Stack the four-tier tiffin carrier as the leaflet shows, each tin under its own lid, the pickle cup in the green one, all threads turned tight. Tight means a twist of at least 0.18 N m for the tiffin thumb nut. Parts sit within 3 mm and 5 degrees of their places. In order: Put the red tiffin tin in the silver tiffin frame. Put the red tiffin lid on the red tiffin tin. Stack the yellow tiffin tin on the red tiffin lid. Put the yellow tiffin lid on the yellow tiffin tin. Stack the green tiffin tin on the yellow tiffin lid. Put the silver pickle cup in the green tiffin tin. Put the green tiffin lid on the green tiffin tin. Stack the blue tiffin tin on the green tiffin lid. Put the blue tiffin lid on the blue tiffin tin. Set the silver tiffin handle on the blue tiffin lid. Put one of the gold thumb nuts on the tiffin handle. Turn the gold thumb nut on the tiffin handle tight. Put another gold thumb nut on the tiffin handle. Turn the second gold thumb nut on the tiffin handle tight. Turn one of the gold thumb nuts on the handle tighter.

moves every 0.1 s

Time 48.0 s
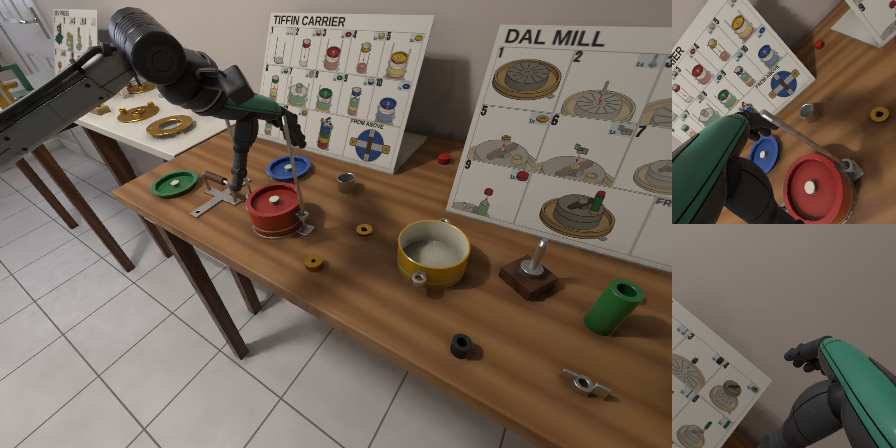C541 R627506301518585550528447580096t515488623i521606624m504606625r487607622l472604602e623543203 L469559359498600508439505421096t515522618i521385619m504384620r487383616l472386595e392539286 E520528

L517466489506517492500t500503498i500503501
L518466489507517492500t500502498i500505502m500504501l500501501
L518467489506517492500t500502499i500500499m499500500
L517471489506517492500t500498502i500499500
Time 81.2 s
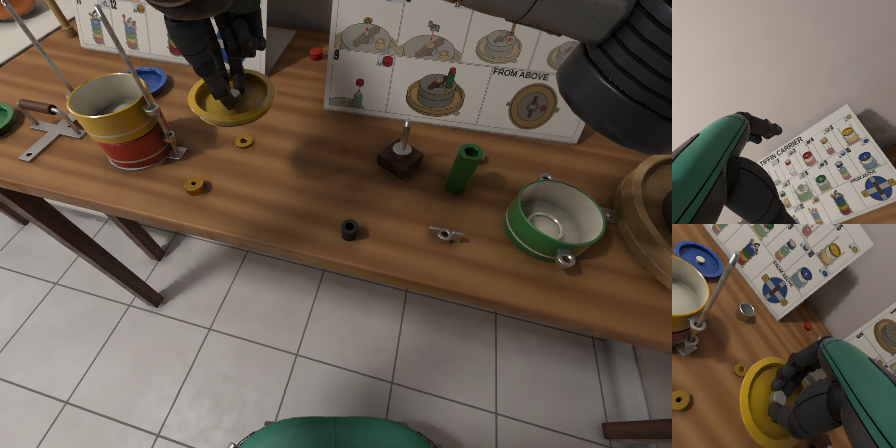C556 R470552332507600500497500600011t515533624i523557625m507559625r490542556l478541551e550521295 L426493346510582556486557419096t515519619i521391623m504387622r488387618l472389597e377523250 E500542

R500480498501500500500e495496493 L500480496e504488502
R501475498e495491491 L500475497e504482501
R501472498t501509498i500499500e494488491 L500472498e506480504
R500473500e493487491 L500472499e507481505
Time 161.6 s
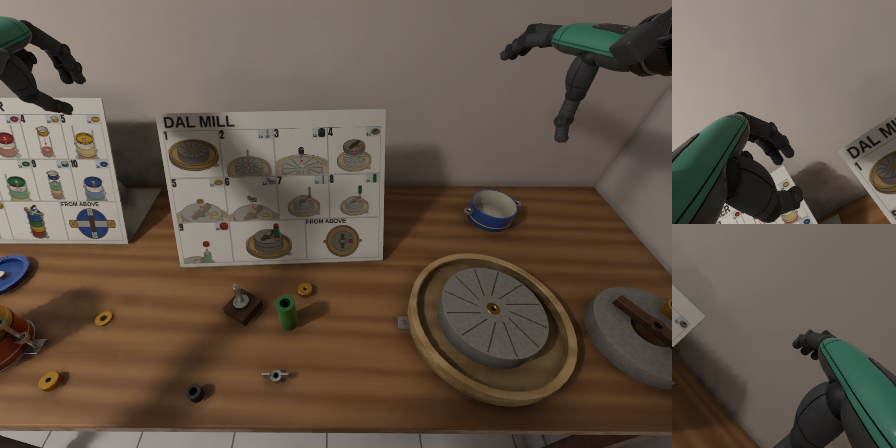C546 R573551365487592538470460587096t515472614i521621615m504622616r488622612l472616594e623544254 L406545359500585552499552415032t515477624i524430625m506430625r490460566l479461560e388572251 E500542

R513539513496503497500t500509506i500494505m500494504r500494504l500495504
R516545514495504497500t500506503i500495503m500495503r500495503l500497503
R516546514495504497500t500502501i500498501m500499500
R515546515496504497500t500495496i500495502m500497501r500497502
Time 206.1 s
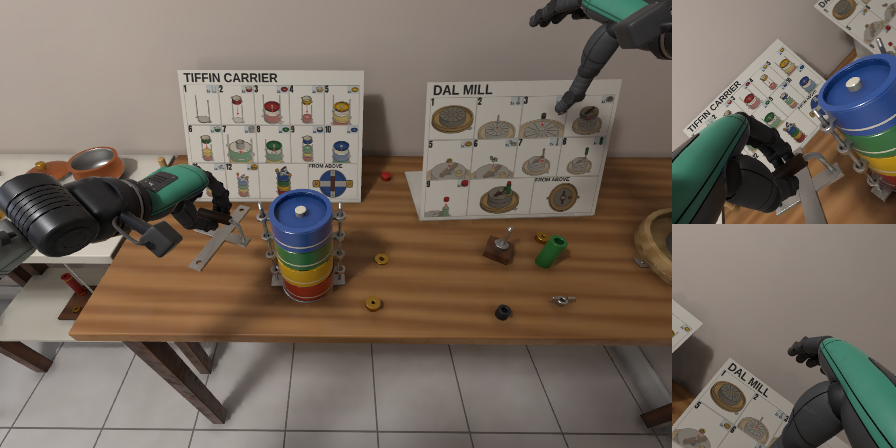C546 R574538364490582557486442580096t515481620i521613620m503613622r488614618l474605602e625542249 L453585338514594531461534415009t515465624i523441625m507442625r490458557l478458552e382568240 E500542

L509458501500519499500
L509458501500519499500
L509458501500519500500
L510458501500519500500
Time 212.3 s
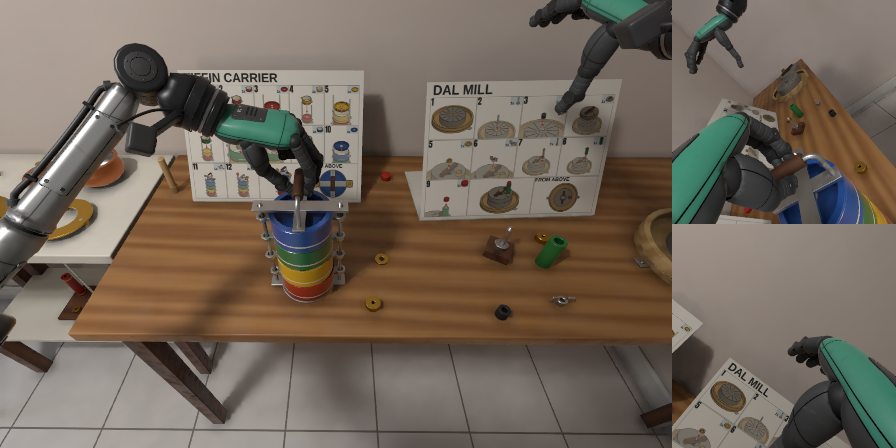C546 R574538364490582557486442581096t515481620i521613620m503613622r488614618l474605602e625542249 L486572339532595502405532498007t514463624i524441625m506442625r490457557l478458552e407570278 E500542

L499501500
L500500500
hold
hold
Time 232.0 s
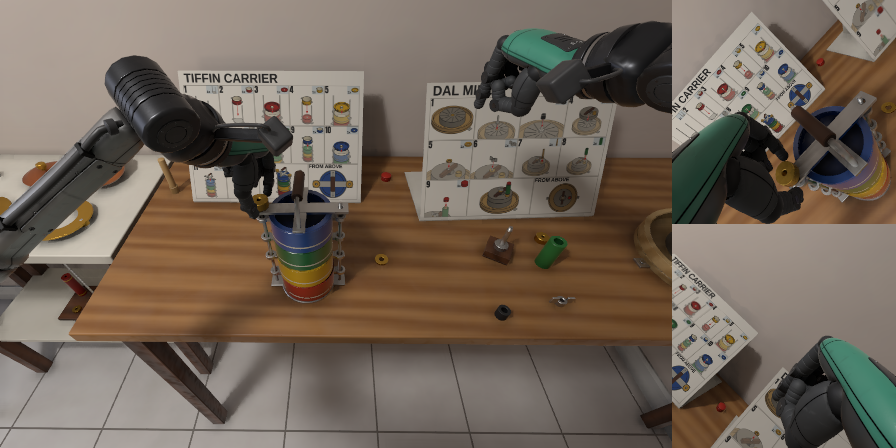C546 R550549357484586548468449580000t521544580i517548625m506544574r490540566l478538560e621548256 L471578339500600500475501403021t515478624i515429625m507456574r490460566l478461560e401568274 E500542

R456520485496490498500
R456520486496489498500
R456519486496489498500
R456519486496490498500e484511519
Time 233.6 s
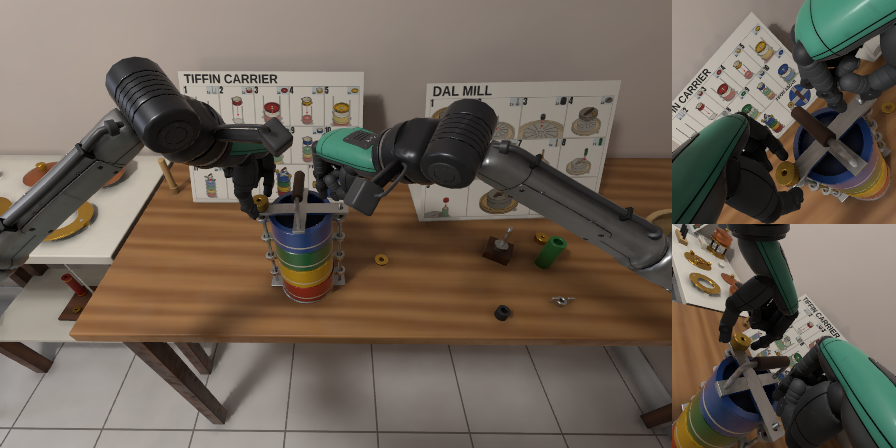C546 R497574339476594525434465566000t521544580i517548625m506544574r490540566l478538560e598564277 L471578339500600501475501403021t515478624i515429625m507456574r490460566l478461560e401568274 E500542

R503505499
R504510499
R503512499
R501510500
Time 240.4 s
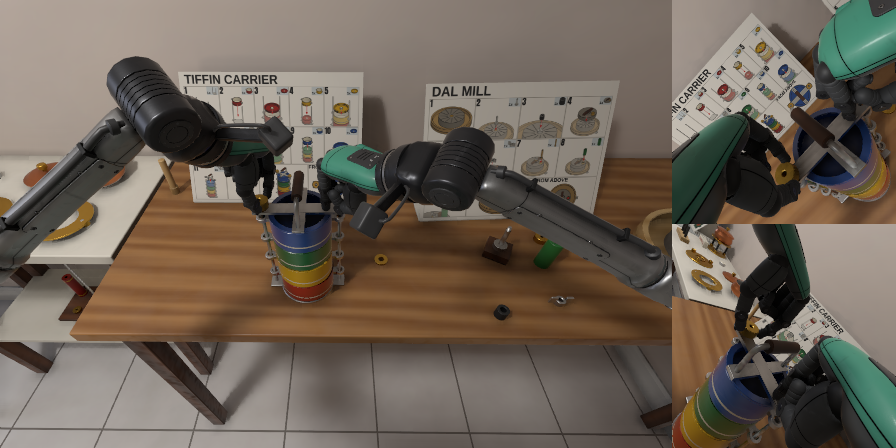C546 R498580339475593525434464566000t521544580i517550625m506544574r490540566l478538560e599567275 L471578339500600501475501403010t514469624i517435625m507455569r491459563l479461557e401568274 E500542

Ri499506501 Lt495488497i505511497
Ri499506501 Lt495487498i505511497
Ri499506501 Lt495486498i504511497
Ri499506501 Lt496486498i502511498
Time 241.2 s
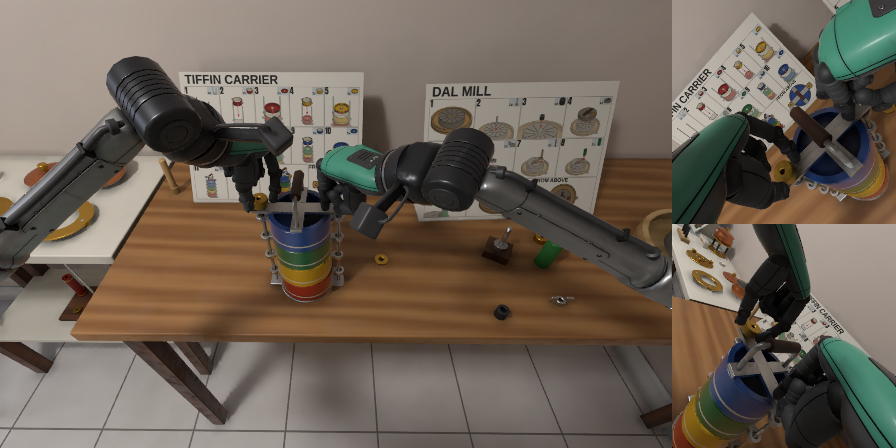C546 R498580339475593525434464566000t521544580i517551625m506544574r490540566l478538560e599567275 L471578339500600501475501403005t500467624i530439625m507455570r491459563l479461557e401568274 E500542

Lt500504499i500493500m500500501
Lt508507500i492492500
Lt515508500i486492500
Lt515505500i486495500
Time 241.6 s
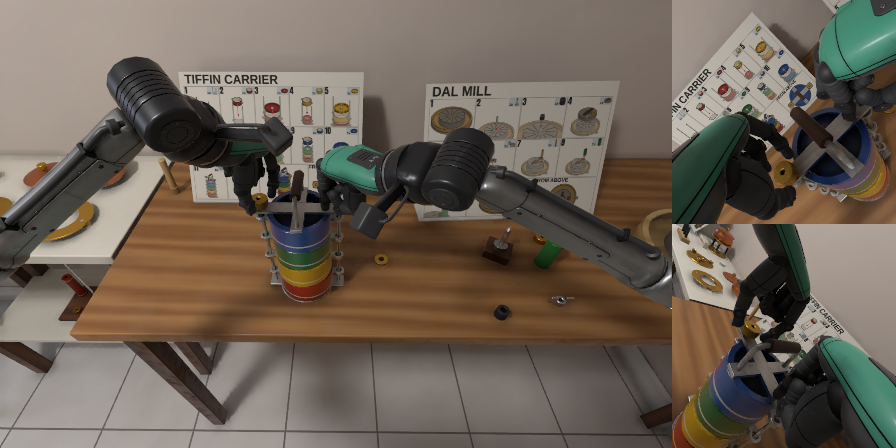C546 R498580339475593525434464566000t521544580i517551625m506544574r490540566l478538560e599567275 L471578340500600501475501403016t511474624i520430625m507455570r491459563l479461557e401568274 E500542

Lt509499500i492502500
Lt504492499i498508499
Lt501488498i501513498
Lt498489498i502513498
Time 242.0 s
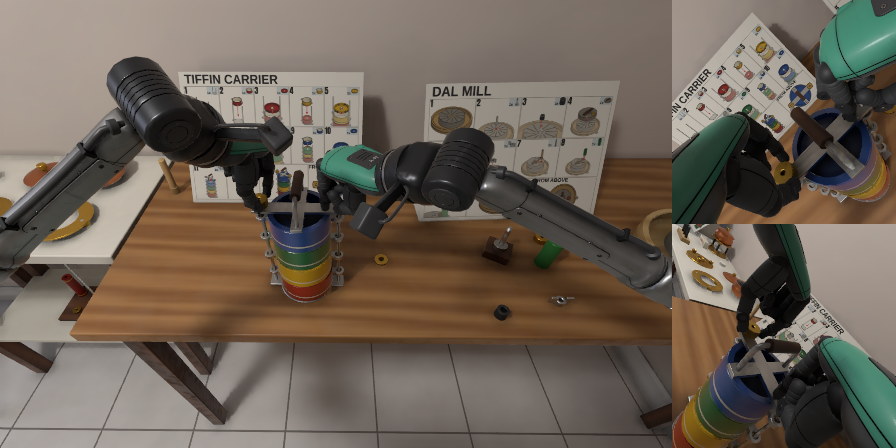C546 R498580339475593525434464566000t521544580i517551625m506544574r490540566l478538560e599567275 L471578340500600501475501403008t517467623i515433625m507455570r491459563l479461557e401568274 E500542

hold
L499501501t496493498i502511497
Lt496492498i503512497
Ri499505501 Lt495491498i505512497
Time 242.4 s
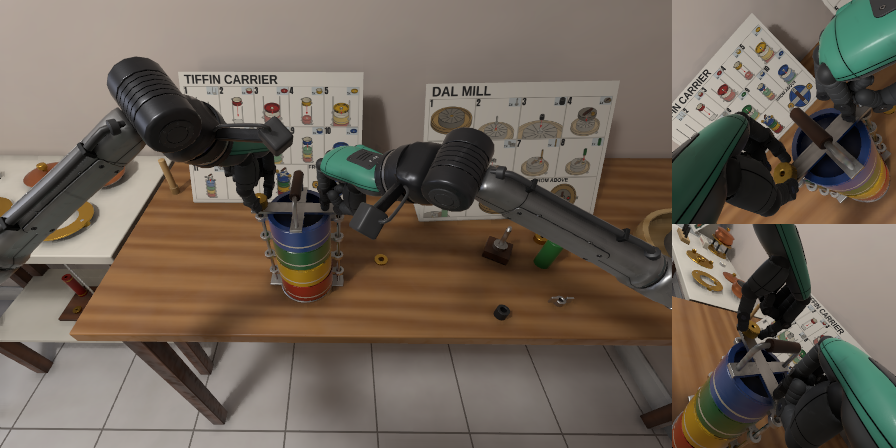C546 R498580339475593525434464566000t521544580i517551625m506544574r490540566l478538560e599567275 L471578340500600501475501403008t513467624i518434626m507455570r491459563l479461557e401568274 E500542

Lt495490498i505512497
Lt496489498i505512497
Lt497488498i503512497
Lt499487498
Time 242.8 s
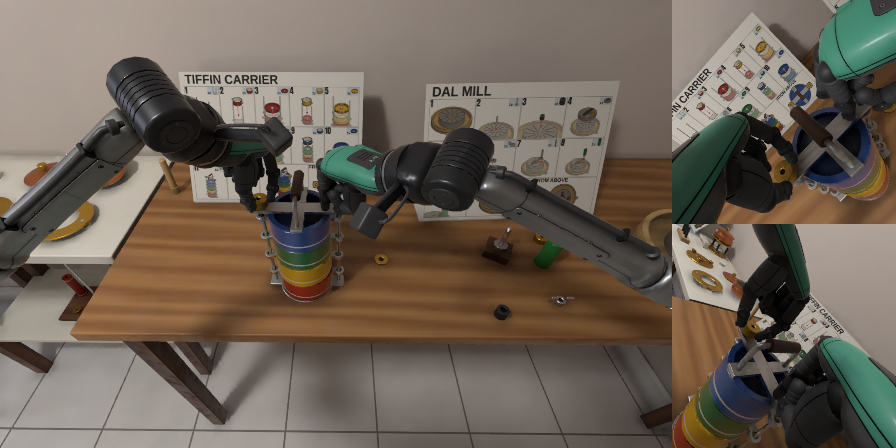C546 R498580339475593525434464566000t521544580i517551625m506544574r490540566l478538560e600567275 L471578339500600501475501403003t505466624i526441625m507455570r491459563l479461557e401568274 E500542

Lt495497500i503500500
Lt495500500i505497500
Lt495501500i506496501
Lt498503499i502495500
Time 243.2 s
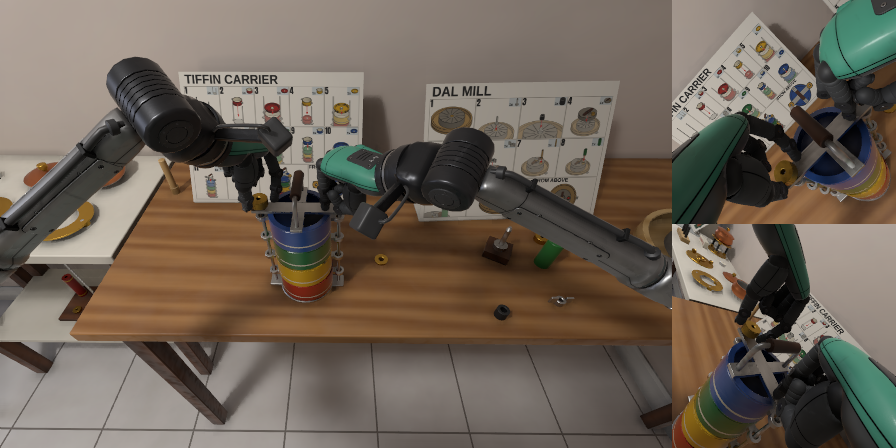C546 R498580339475593525434464566000t521544580i517551625m506544574r490540566l478538560e600567275 L471578340500600501475501403005t499467624i532438625m507455570r491459563l479461557e401568274 E500542

Lt505506500i494493500
Lt513508500i487492500
Lt516507500i485494500
Lt512502500i490499500
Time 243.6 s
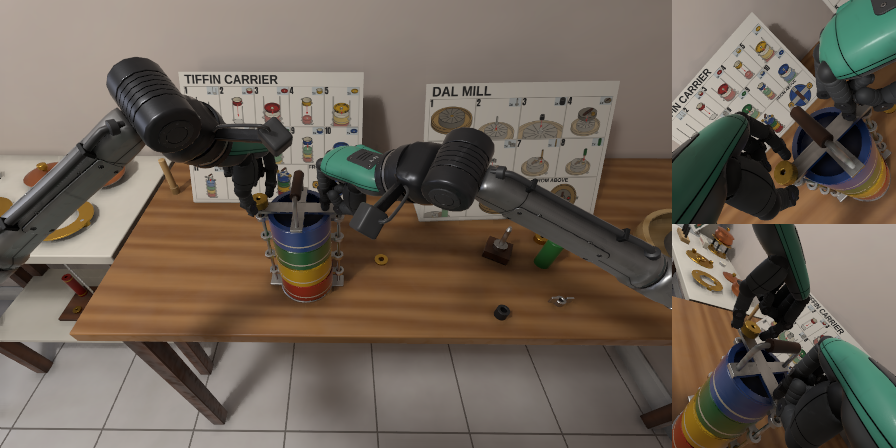C546 R498580339475593525434464566000t521544580i517551625m506544574r490540566l478538560e600567275 L471578340500600501475501403017t513474624i517430625m507455570r491459563l479461557e401568274 E500542

Lt506495499i496505499
Ri499504501 Lt502489498i500511498
Lt501488498i502513498
Lt498492498
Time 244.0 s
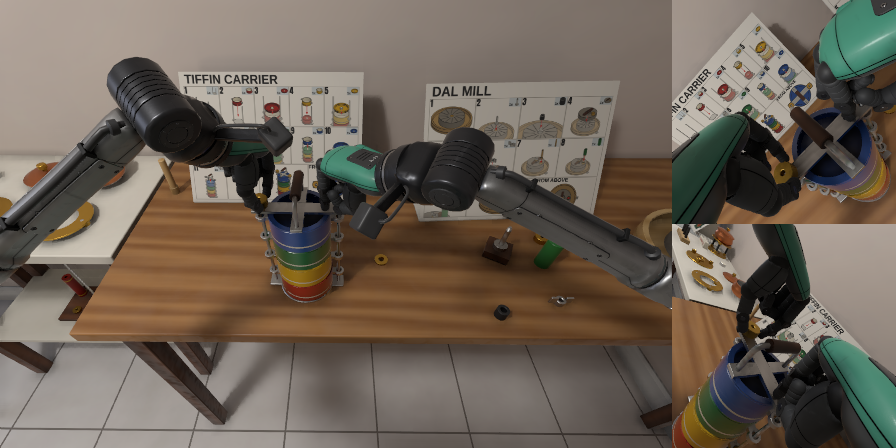C546 R498580339474593525434464566000t521544580i517551625m506544574r490540566l478538560e599567275 L471578340500600501475501403008t517467624i515433625m507455570r491459563l479461557e401568274 E500542

Lt497493498
Lt496492498i503511497
Ri500503500 Lt495492498i505512497
Lt494490498i505512497
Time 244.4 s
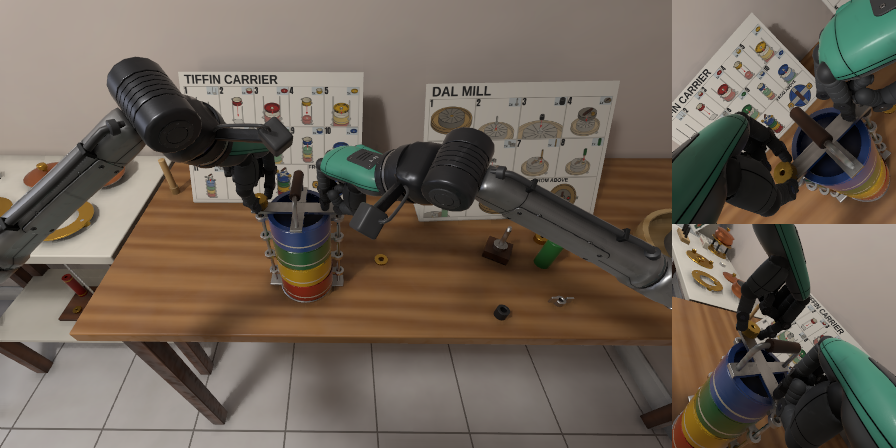C546 R498580339475593525434464566000t521544580i517551625m506544574r490540566l478538560e599567275 L471578340500600501475501403007t512468624i520435625m507455570r491459563l479461557e401568274 E500542

Lt495489498i505512497
Lt496488498i503512497
Lt497487498i502511497
hold
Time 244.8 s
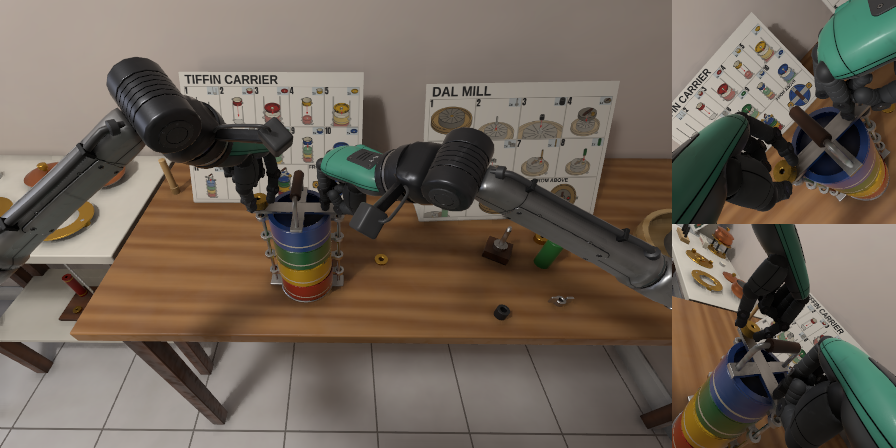C546 R498580339475593526434464566000t521544580i517551625m506544574r490540566l478538560e599567275 L471578339500600501475501403002t505466624i526443624m507455570r491459563l479461557e401568274 E500542

Lt494499500i504497501
Lt494502500i506493502
Lt495503499i505493501
Ri499504501 Lt502505499i499493500
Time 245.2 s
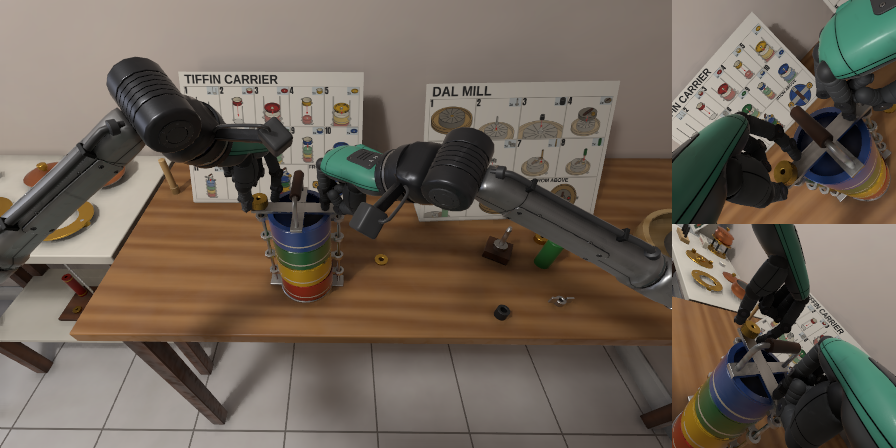C546 R498580339475593525434464566000t521544580i517550625m506544574r490540566l478538560e599567275 L471578340500600501475501403006t499467624i531437625m507455570r491459563l479461557e401568274 E500542

Lt510507500i490492500
Lt516507500i485493500
Ri499503500 Lt514503500i487497500
Lt508498499i493503499
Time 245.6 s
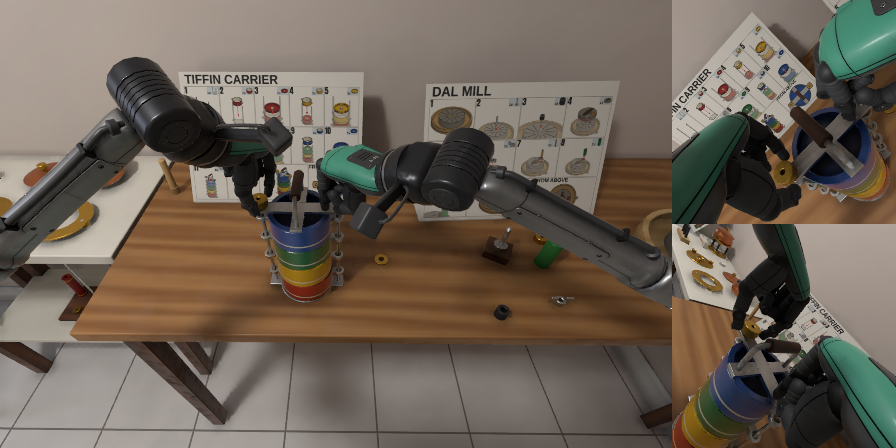C546 R498580339475593525434464566000t521544580i517551625m506544574r490540566l478538560e599567275 L471578340500600501475501403016t515474624i515430625m507455570r491459563l479461557e401568274 E500542

Ri500501500 Lt503492499i499509499
Lt501488498i502513498
Lt498490498i502512498
Ri499503500 Lt497493498
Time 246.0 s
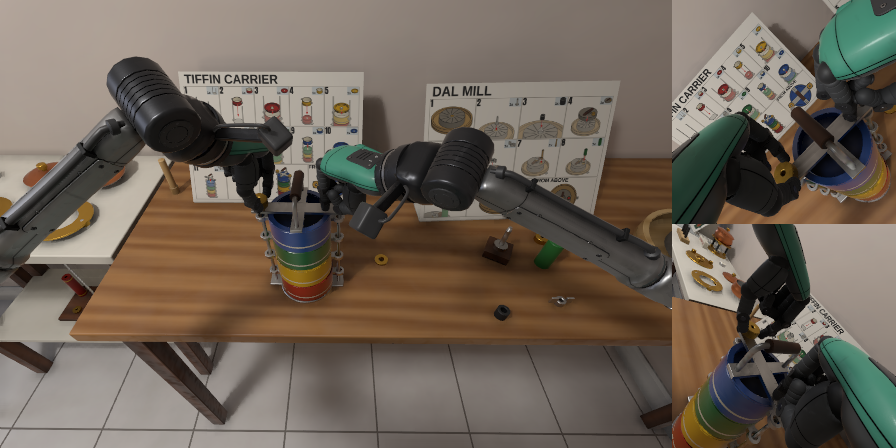C546 R498580339474593525434464566000t521544580i517550625m506544574r490540566l478538560e599567275 L471578340500600501475501403008t516467623i515433625m507455570r491459563l479461557e401568274 E500542

Lt496493498i502511497
Lt496492498i504512497
Lt495491498i505512497
Ri499503500 Lt495490498i505512497
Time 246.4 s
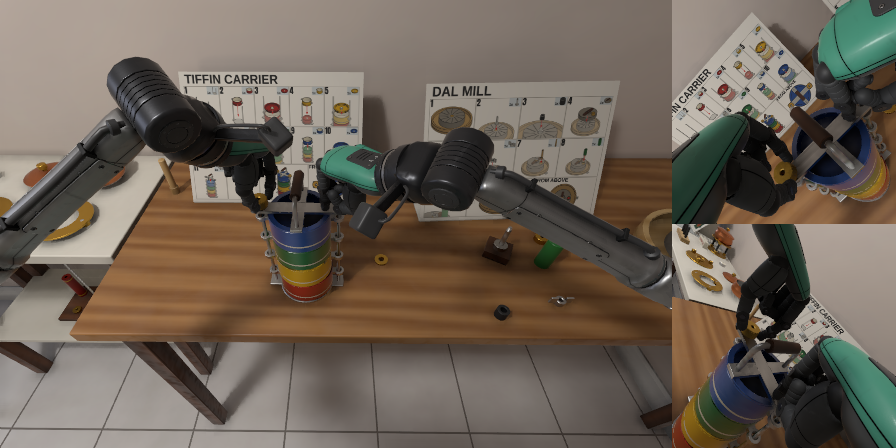C546 R498580339475593525434464566000t521544580i517550625m506544574r490540566l478538560e599567275 L471578340500600501475501403007t511467624i520436625m507455570r491459563l479461557e401568274 E500542

Lt496488498i504512497
Ri499503500 Lt497488498i503512497
Ri499503500 Lt499487498i501511497
Ri499503500 Lt495498500i504500500
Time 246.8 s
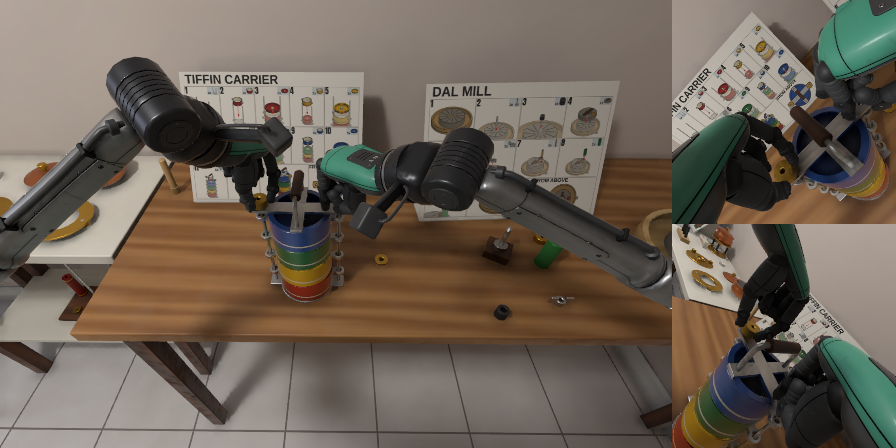C546 R498580339475593526434464566000t521544580i517550625m506544574r490540566l478538560e600567275 L471578339500600501475501403002t503465624i527442624m507455570r491459563l479461557e401568274 E500542

Ri499503500 Lt494500500i505496501
Ri499503500 Lt494502500i505495501
Lt500504500i501494501
Lt507507500i493493500
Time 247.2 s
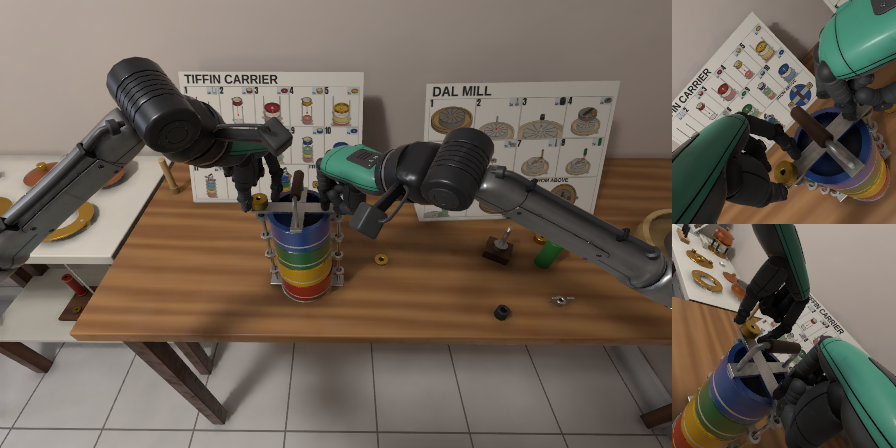C546 R498580339475593525434464566000t521544580i517550625m506544574r490540566l478538560e599567275 L471578340500600501475501403008t499468624i530436625m507455570r491459563l479461557e401568274 E500542

Ri499504500 Lt514508500i486492500
Lt516506500i486495500
Lt511500499i491500499
Lt505494499i497507499
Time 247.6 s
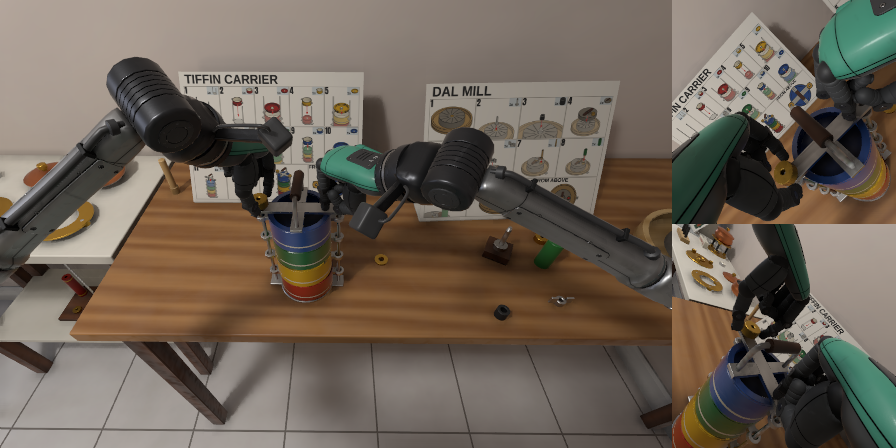C546 R498580339475593525434464566000t521544580i517550625m506544574r490540566l478538560e599567275 L471578340500600501475501403015t516473624i515430625m507455570r491459563l479461557e401568274 E500542

Lt501489498i500512498
Lt501488498i502513498
Lt498492498
Lt497493498
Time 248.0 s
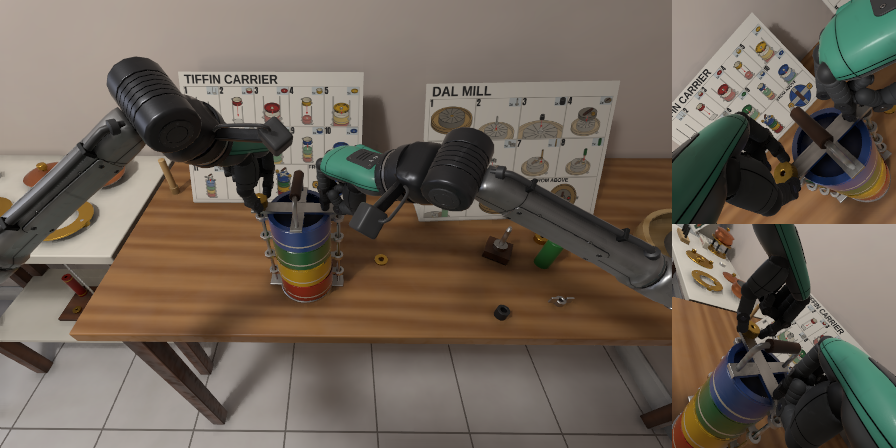C546 R498580339475593525434464566000t521544580i517550625m506544574r490540566l478538560e599567275 L471578340500600501475501403008t516467624i515433625m507455570r491459563l479461557e401568274 E500542

Lt495492498i503511497
Ri499504501 Lt495491498i505512497
Lt494490498i505512497
Lt495489498i505512497
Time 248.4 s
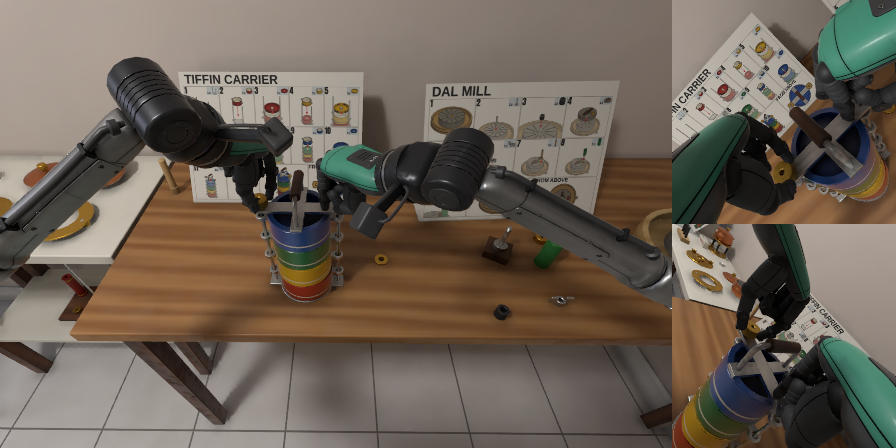C546 R498580339475593525434464566000t521544580i517551625m506544574r490540566l478538560e599567275 L471578340500600501475501403006t510467624i522437625m507455570r491459563l479461557e401568274 E500542

Lt496488498i503512497
Ri499503500 Lt498488498i502511497
Lt499488498
R500511503 Lt494500500i505496501
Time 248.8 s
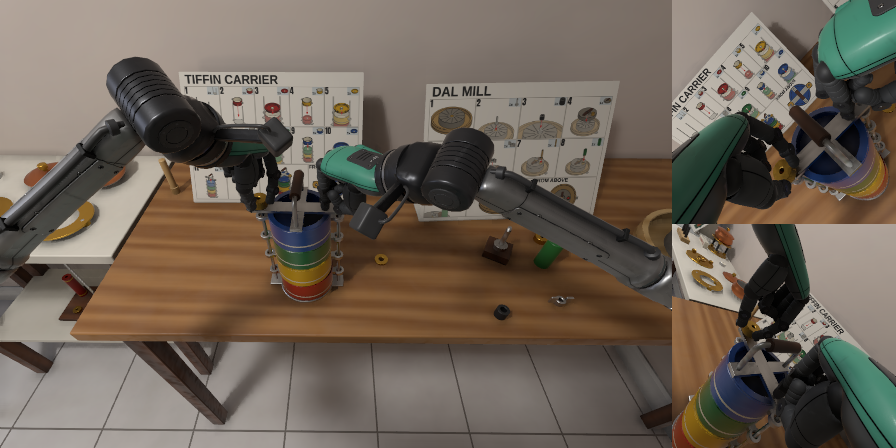C546 R498580339475593526434464566000t521544580i517551625m506544574r490540566l478538560e599567275 L471578339500600501475501403000t505464624i526445623m507455570r491459563l479461557e401568274 E500542

Lt493502500i506493502
Ri499503500 Lt495504499i504492501
Lt503506499i497492500
Ri499503500 Lt512508500i489491500
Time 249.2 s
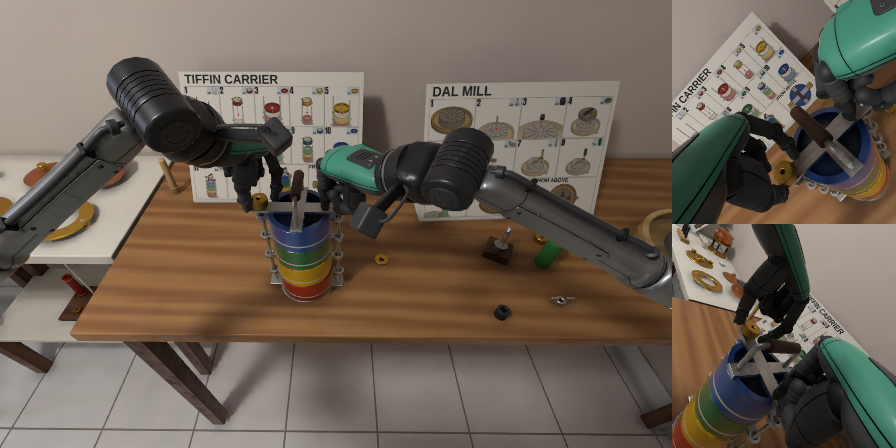C546 R498580339474593525434464566000t521544580i517550625m506544574r490540566l478538560e599567275 L471578340500600501475501403008t500468624i530436625m507455570r491459563l479461557e401568274 E500542

Lt516507500i485493500
Lt513503500i489498500
Lt507497499i495504500
Ri499504500 Lt502490498i499510499
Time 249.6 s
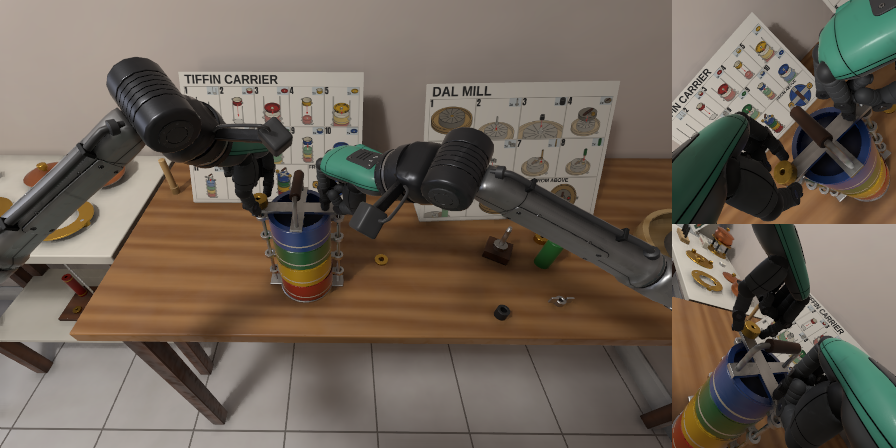C546 R498580339474593525434464566000t521544580i517550625m506544574r490540566l478538560e599567275 L471578340500600501475501403014t517472624i515431625m507455570r491459563l479461557e401568274 E500542

Lt501487498i501513498
Lt498491498i502513497
Lt497494499
Lt496494498i503512497
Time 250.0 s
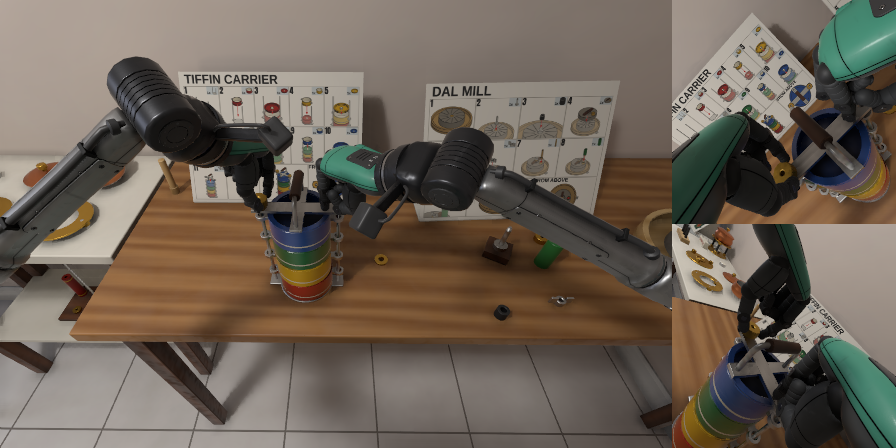C546 R498580339474593525434464566000t521544580i517550625m506544574r490540566l478538560e599567275 L471578340500600501475501403007t516466623i516433625m507455570r491459563l479461557e401568274 E500542

Lt495493498i504512497
Lt495492499i505512497
Lt495490499i505513497
Lt496489499i504512497
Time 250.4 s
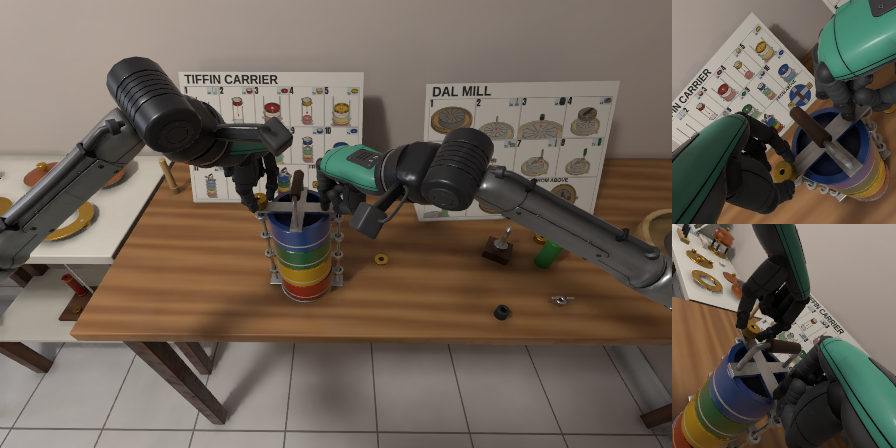C546 R498580339475593526434464566000t521544580i517551625m506544574r490540566l478538560e599567275 L471578340500600501475501403005t508466624i524438625m507455570r491459563l479461557e401568274 E500542

Lt498488498i502512497
hold
Ri499504500 Lt495499500i504497501
Lt492503500i506492502
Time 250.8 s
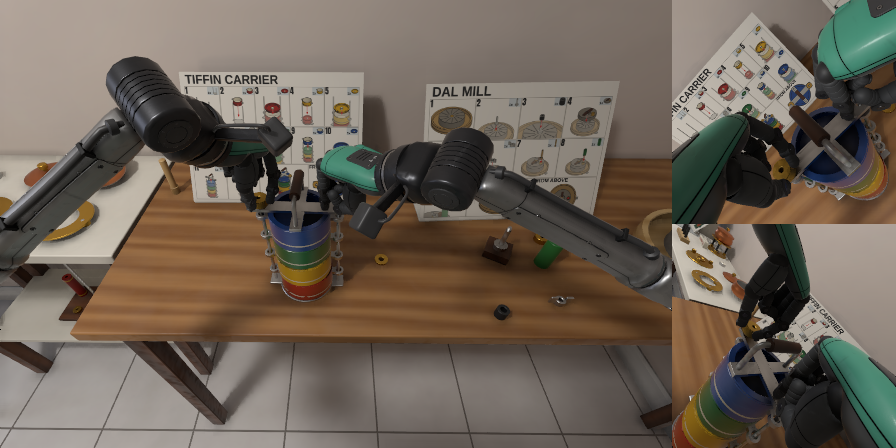C546 R498580339475593526434464566000t521544580i517551625m506544574r490540566l478538560e599567275 L471578339500600501475501403000t503464625i528443624m507455570r491459563l479461557e401568274 E500542

Lt493503500
Lt500505499i500493500
Lt509508500i492492500
L500501501t515508500i486492500
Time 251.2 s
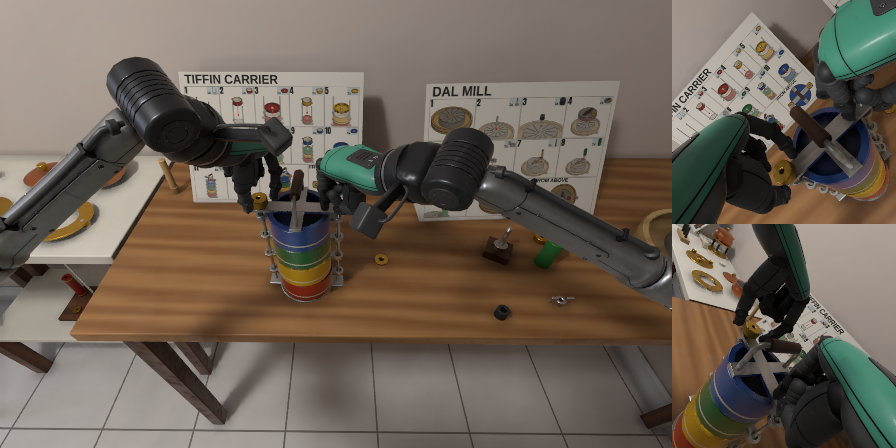C546 R498580339475593525434464566000t521544580i517551625m506544574r490540566l478538560e599567275 L471578340500600501475501403013t505471624i525432625m507455570r491459563l479461557e401568274 E500542

Lt515506500i486495500
L500501502t509499499i492502500
Lt504492498i498508499
Lt501488498i501513498
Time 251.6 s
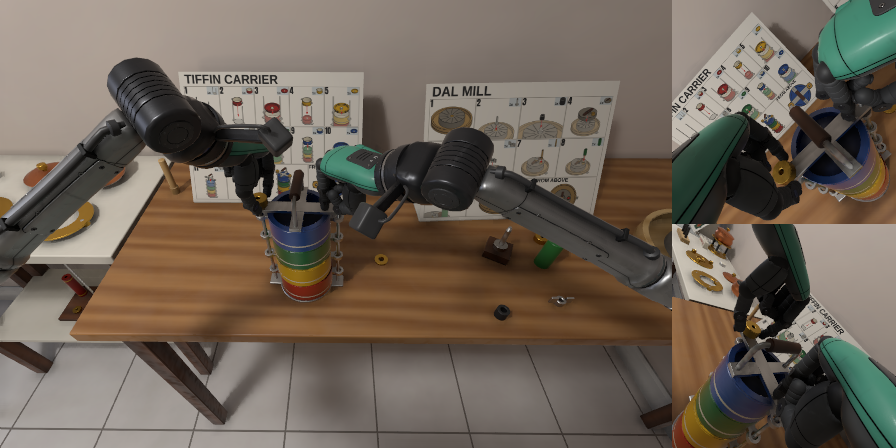C546 R498580339474593525434464566000t521544580i517551625m506544574r490540566l478538560e599567275 L471578340500600501475501403011t517469623i515431625m507455570r491459563l479461557e401568274 E500542

Lt498489498i502514497
hold
Lt497495499i503512497
Lt496494499i504512497
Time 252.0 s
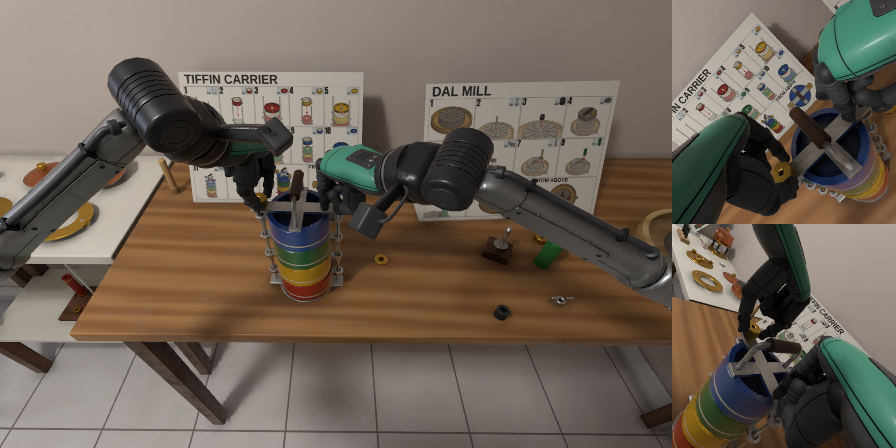C546 R498580339474593525434464566000t521544580i517551625m506544574r490540566l478538560e599567275 L471578340500600501475501403007t514466623i516433625m507455570r491459563l479461557e401568274 E500542

Ri499503500 Lt495493499i505512497
Lt495491498i505513497
Lt496490498i504513497
Lt497489498i503512497
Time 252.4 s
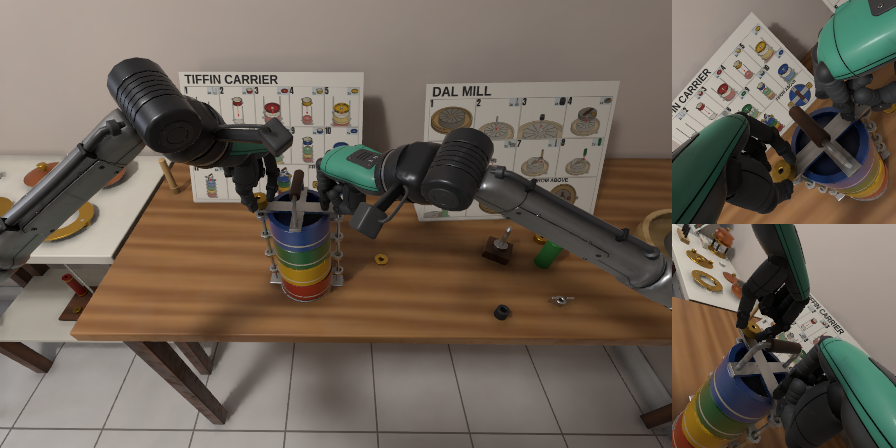C546 R498580339475593526434464566000t521544580i517551625m506544574r490540566l478538560e599567275 L471578340500600501475501403003t507465624i524440625m507455570r491459563l479461557e401568274 E500542

Lt499489499i501510498
Lt495499500i504499500
Lt494501500i505495501
Lt494503500i506494501
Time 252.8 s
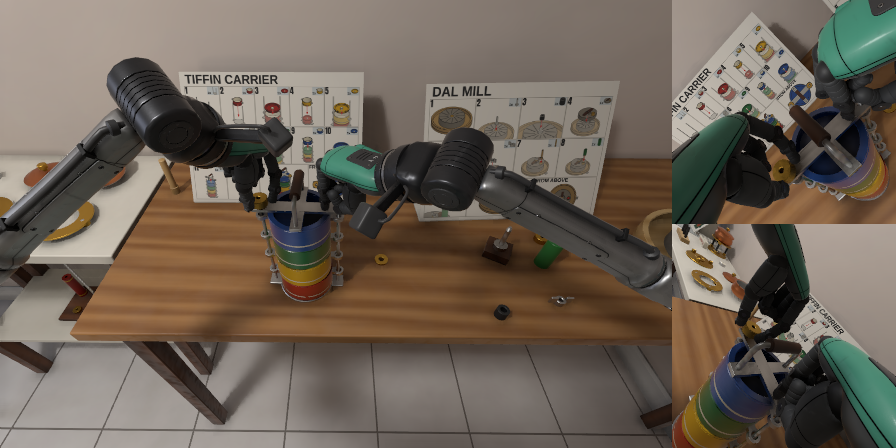C546 R498580339475593526434464566000t521544580i517551625m506544574r490540566l478538560e599567275 L471578340500600501475501403003t500466624i530440625m507455570r491459563l479461557e401568274 E500542

Lt498504500i502494501
Lt506507500i495493500
Lt513508500i487492500
Lt516506500i485494500
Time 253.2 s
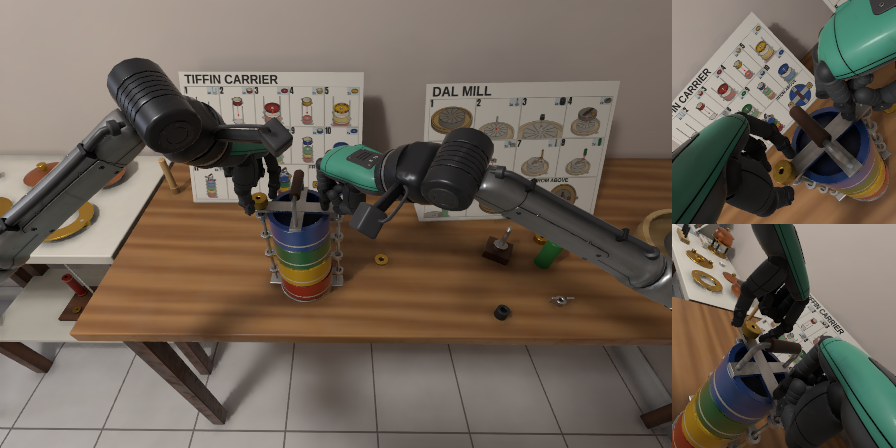C546 R498580339475593525434464566000t521544580i517551625m506544574r490540566l478538560e599567275 L471578340500600501475501403015t508473625i522431625m507455570r491459563l479461557e401568274 E500542

Lt512501499i490499500
Lt506495499i496506499
Lt501490498i500511498
Lt500488498i501514498
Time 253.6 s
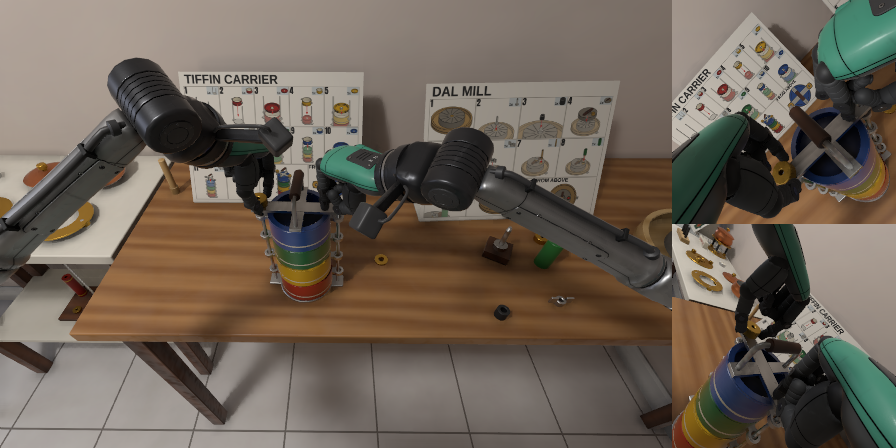C546 R498580339474593525434464566000t521544580i517551625m506544574r490540566l478538560e599567275 L471578340500600501475501403011t517469623i515431625m507455570r491459563l479461557e401568274 E500542

Lt498492498
Lt497495499i502512497
Lt496495499i504512497
Lt495494499i505512497
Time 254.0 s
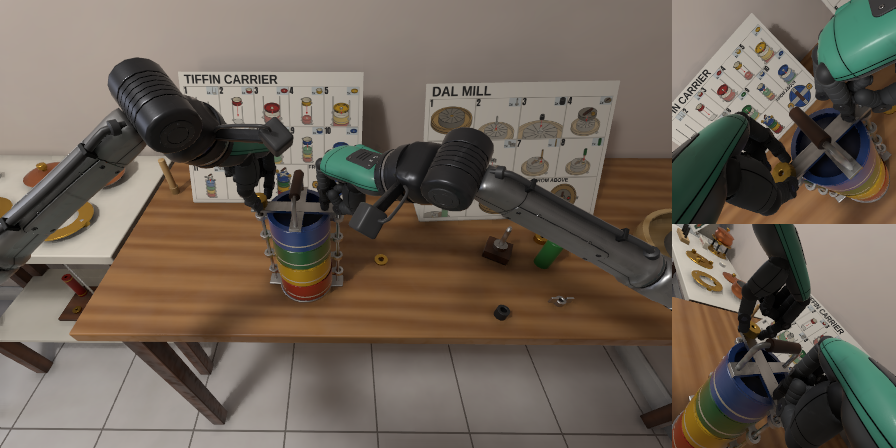C546 R498580339474593525434464566000t521544580i517551625m506544574r490540566l478538560e599567275 L471578340500600501474501403006t514465623i518435625m507455570r491459563l479461557e401568274 E500542

Lt495492499i505512497
Lt495491499i504511497
Lt495490498i503510497
Lt496490498i502509498
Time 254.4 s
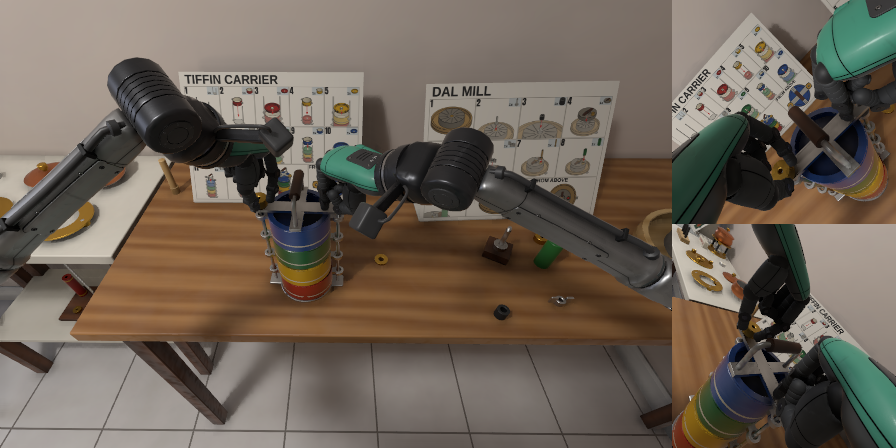C546 R498580339475593526434464566000t521544580i517551625m506544574r490540566l478538560e599567275 L471578339500600501474501403000t508464624i524443624m507455570r491459563l479461557e401568274 E500542

Lt497490498i501508498
Ri500503500 Lt492501500i505495502
Ri500502500 Lt490505500i507490502
Lt493506500i506490502
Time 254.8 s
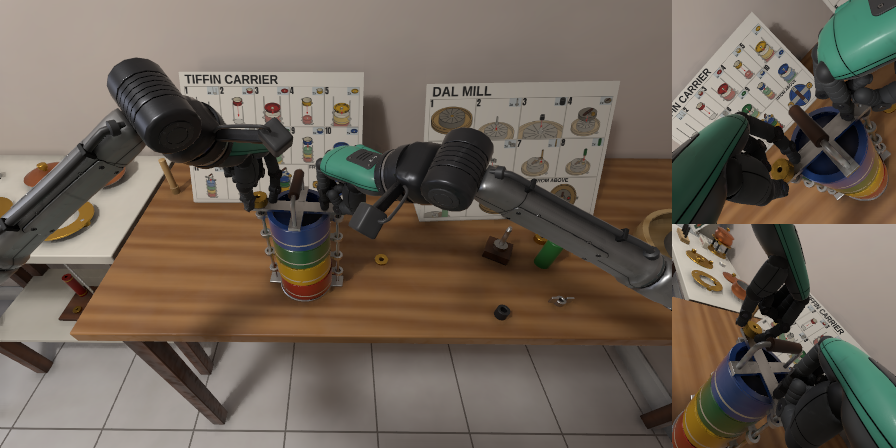C546 R498580339474593526434464566000t521544580i517551625m506544574r490540566l478538560e599567275 L471578340500600501475501403003t499465624i530440625m507455570r491459563l479461557e401568274 E500542

Lt501507499i499492500
Lt510508500i490492500
Lt516508500i485493500
Ri499502500 Lt514504500i487497500
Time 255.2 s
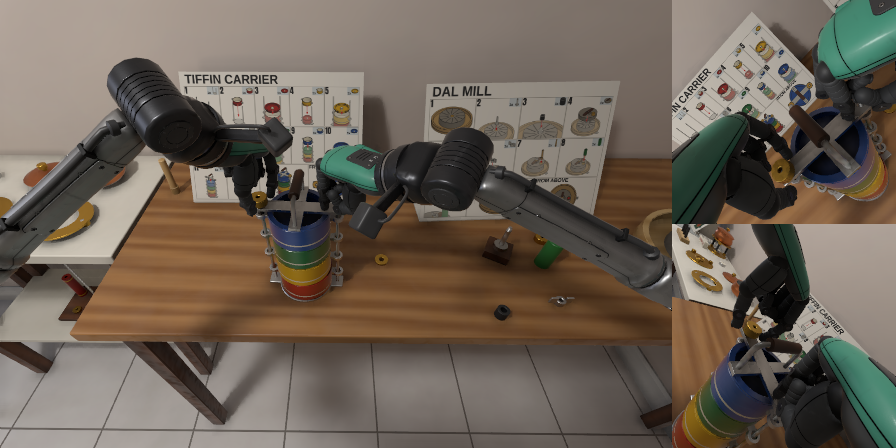C546 R498580339474593526434464566000t521544580i517551625m506544574r490540566l478538560e599567275 L471578340500600501475501403016t512474624i519430625m507455570r491459563l479461557e401568274 E500542

Lt508498499i494502500
Lt503491499i499509499
Lt501488498i501514498
Lt498490498
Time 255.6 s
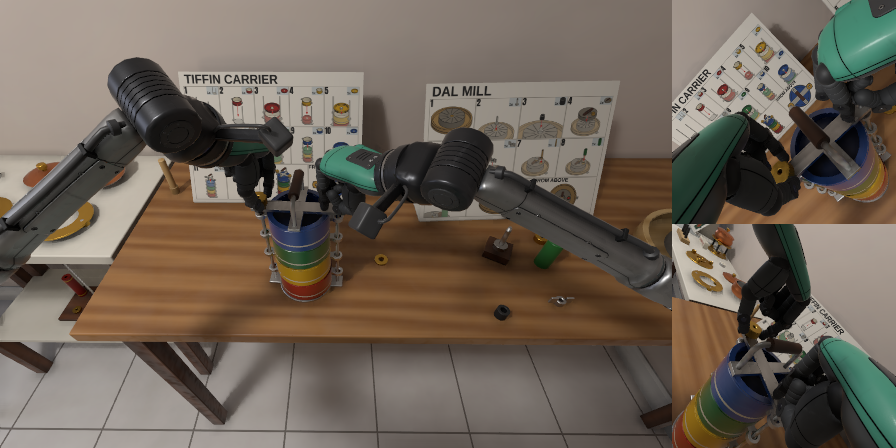C546 R498580339474593525434464566000t521544580i517551625m506544574r490540566l478538560e599567275 L471578340500600501474501403008t517466623i515432626m507455570r491459563l479461557e401568274 E500542

Li501512497
Lt497497499i503512497
Lt495496499i504512497
Lt495495499i505512497
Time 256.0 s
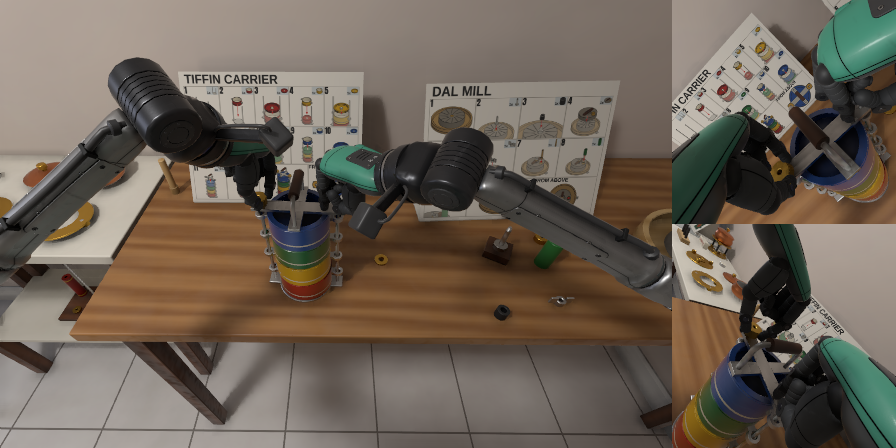C546 R498580339474593525434464566000t521544580i517551625m506544574r490540566l478538560e599567275 L471578340501600501474501403003t513463623i519435625m507455570r491459563l479461557e401568274 E500542

Lt495494499i505512497
Lt496492499i504512497
Lt496492499i502510497
Lt497492499i501507498
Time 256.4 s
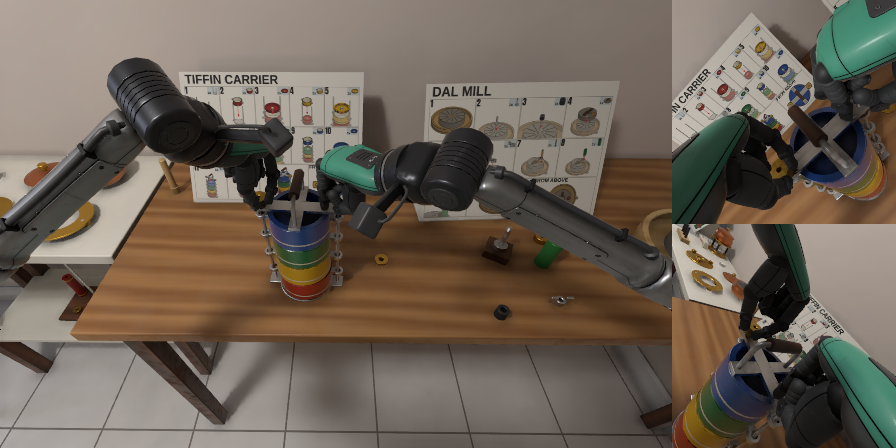C546 R498580339475593526434464566000t521544580i517551625m506544574r490540566l478538560e599567275 L471578339500600501474501403000t509461624i524448622m507455570r491459563l479461557e401568274 E500542

Ri500501500 Lt492503500i505494502
R501512502 Lt490505500i507490503
Lt490505500i507490502
Lt497505500i501493501
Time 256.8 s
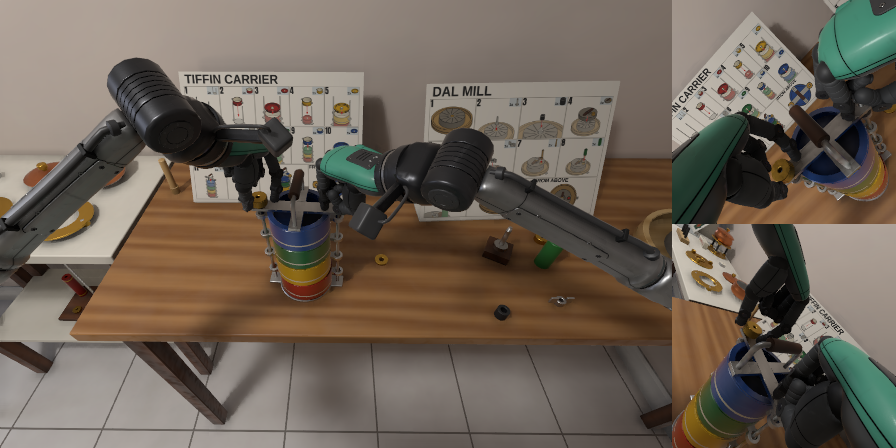C546 R498580339474593526434464566000t521544580i517551625m506544574r490540566l478538560e600567275 L471578340500600501475501403005t498466624i531438625m507455570r491459563l479461557e401568274 E500542

Ri500501500 Lt507508500i494492500
Lt514508500i486492500
Lt516506500i486495500
Lt511501500i491500500
